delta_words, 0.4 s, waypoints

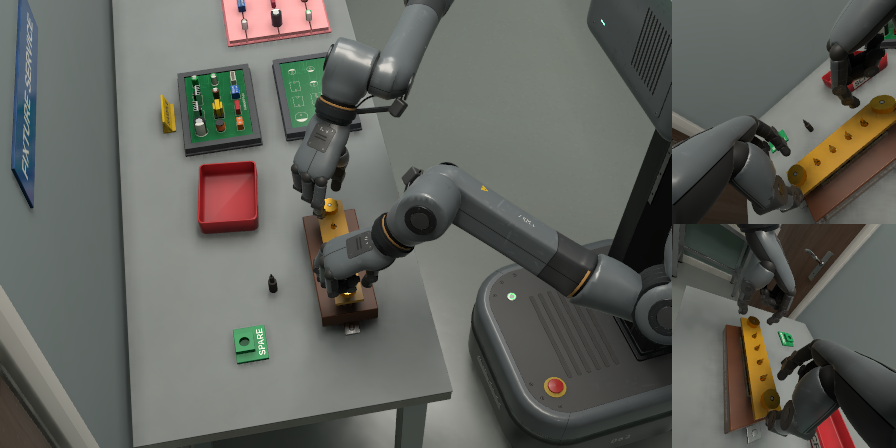R -50 1167 903, -2 100 -2, -52 -3 -85, 27, tips 17 16 123, 26 76 125, 6 44 74, -13 40 66. L -18 1167 740, -4 100 0, 99 4 10, 27, tips 17 -16 124, 26 -76 125, 6 -44 75, -13 -40 67. Camera 1265, -2 81 59, 100 3 0

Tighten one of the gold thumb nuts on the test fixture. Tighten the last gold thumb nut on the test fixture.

R down 16 close 11t500507500i500491500m500500500r500500500 L right 1 down 14 close 11t500492500i500509500m500500500r500500500
